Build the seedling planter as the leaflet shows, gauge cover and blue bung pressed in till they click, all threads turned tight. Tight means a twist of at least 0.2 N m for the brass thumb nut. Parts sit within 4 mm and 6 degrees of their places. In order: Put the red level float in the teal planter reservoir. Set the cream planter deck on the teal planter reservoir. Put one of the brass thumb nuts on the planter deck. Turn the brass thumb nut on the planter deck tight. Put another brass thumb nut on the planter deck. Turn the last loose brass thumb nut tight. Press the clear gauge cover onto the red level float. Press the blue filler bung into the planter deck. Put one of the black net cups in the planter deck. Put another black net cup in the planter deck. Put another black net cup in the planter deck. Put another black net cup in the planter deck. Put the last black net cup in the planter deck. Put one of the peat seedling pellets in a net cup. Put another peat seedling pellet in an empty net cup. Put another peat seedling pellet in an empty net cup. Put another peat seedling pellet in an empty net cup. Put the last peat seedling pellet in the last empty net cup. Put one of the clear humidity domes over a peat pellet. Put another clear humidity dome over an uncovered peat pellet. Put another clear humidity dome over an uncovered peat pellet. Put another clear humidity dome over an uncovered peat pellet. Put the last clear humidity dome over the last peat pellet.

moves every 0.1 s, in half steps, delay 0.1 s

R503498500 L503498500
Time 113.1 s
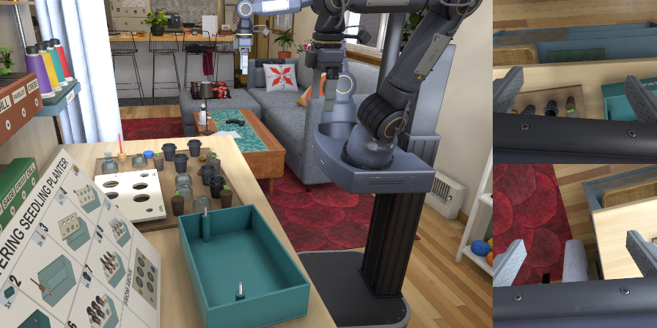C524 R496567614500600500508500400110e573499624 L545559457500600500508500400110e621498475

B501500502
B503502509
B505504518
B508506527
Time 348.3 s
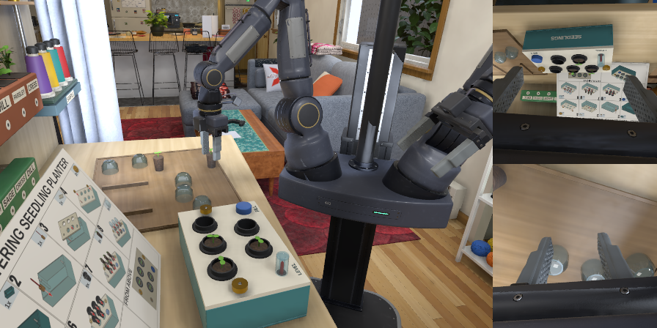C524 R474607487500600500562500422048e525495510 L577568394432573494509500400110e661498456

R488510627502514499500
R489508604500510500500
R491506579501508502500
R495504546
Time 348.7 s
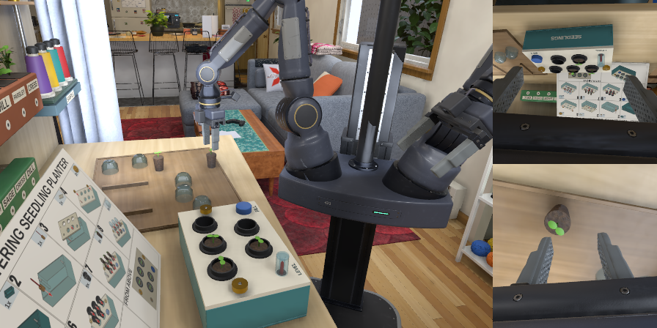C524 R472609511500600499555499416048e526494508 L577568394432573494509500400110e661497456

R497502518503502500500
hold
hold
hold
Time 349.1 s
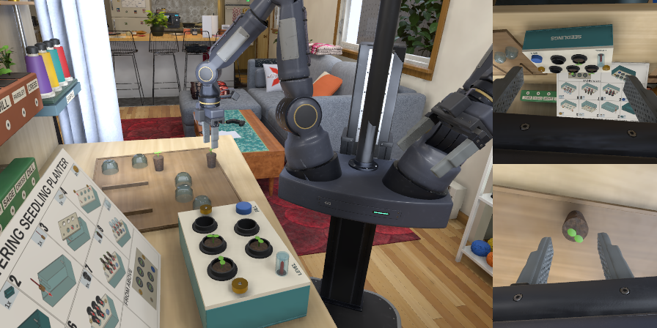C524 R471610515500600500553500415048e524494508 L577568394432573494509500400110e661497456

hold
hold
R502500499
hold
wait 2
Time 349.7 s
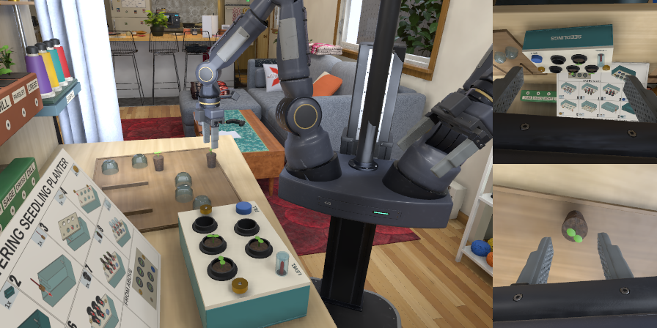C524 R471610515500600501554501416048e524494508 L577568394432573494509500400110e661497456

R500522500
R500546500
R498548501
R498536501
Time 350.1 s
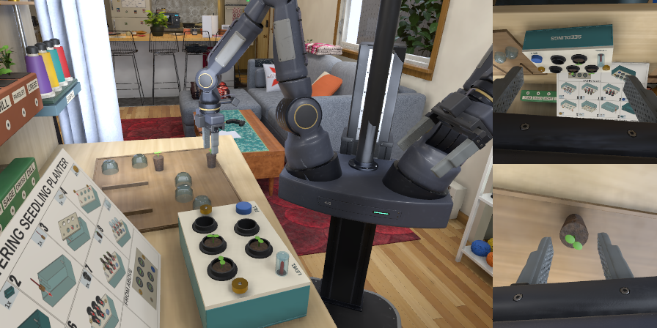C524 R471617515500600501554500416048e516496506 L577568394432573494509500400110e661497456

R501518502
hold
hold
R500500500500500500497
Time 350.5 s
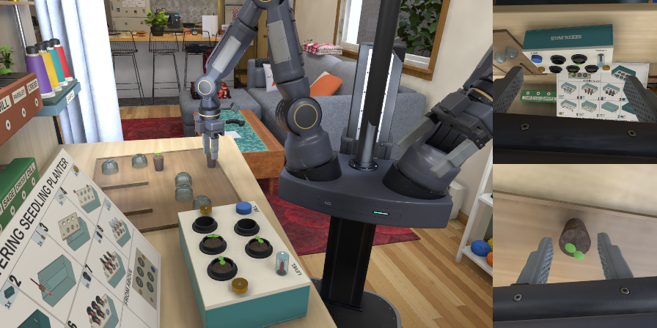C524 R471620515500600501554500416048e514496505 L577568394432573494509500400110e661497456

R500500500500500500496
hold
hold
R503498500500500500497
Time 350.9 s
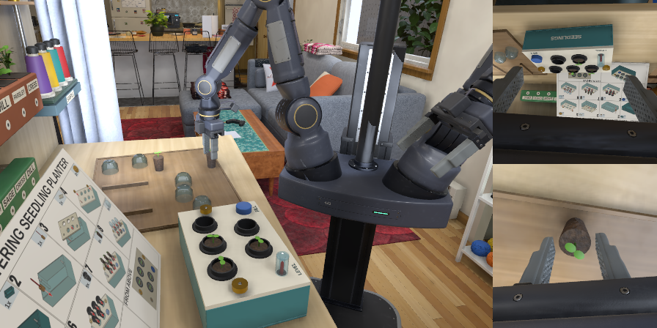C524 R471620515500600501554501416044e514496505 L577568394432573494509500400110e661497456

hold
R501500502500500500497
hold
R500500500500500500497
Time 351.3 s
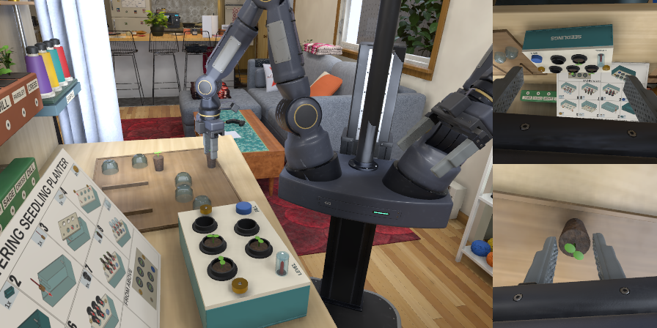C524 R471620515500600501554501416038e514496505 L577568394432573494509500400110e661497456

hold
R501498502500500500497
R501498502
hold
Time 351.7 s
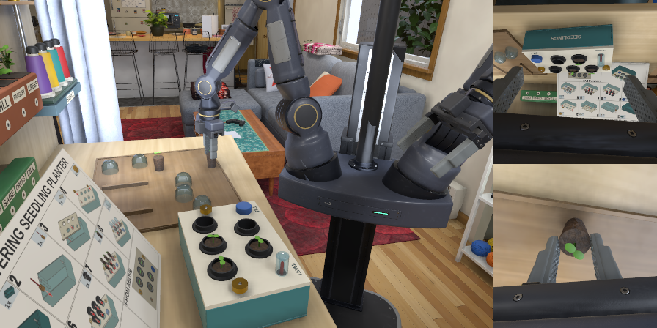C524 R471620515500600501554501416033e514496505 L577568394432573494509500400110e661497456

hold
R502468490
R508440475500498500500
R518438438500490500500
R527458400500484500500
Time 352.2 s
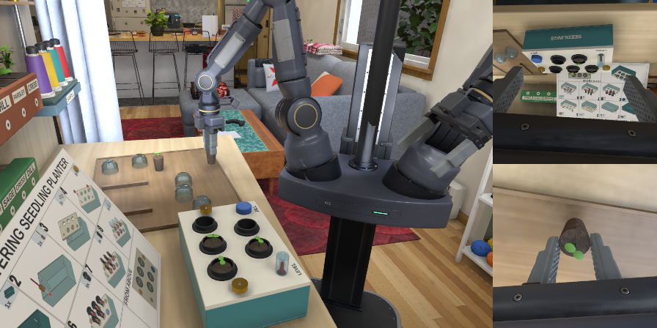C524 R471614512500600501554501416033e521495507 L577568394432573494509500400110e661497456

R531470376500480500500
R531474370499480498500
R531478370497482500500
R534478368497482500500
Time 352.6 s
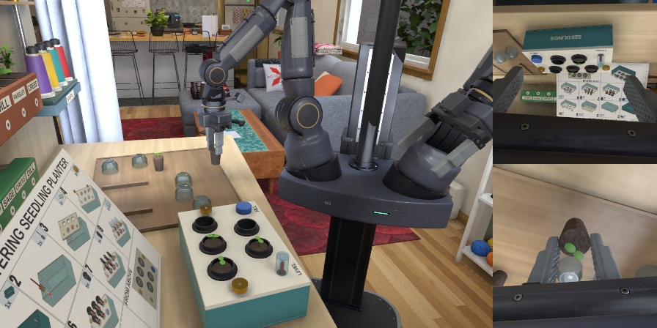C524 R478605486500600501565501424033e529495513 L577568394432573494509500400110e661497456

R535478369499480498500
R534478368499480498500
R533478366499480498500
R531478368497480500500
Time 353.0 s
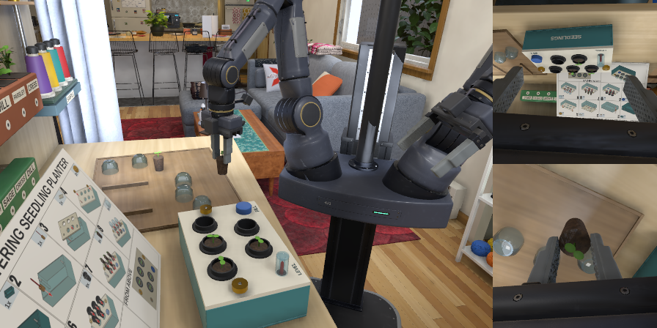C524 R484601463500600501574501433033e522495511 L577568394432573494509500400110e661497456

R534478368497480500500
R534476368499480498500
R534476371499482498500
R533478369499482498500e429532414
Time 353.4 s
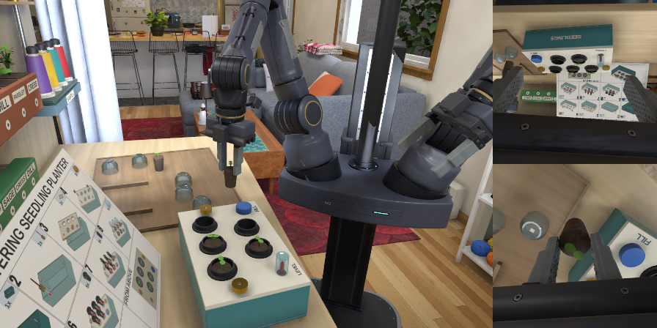C524 R492596432500600501584501445033e503499496 L577568394432573494509500400110e661497456

R534478371499480498500e436538407
R531478376499482498500
R528480397497484500500
R521486424498488501500
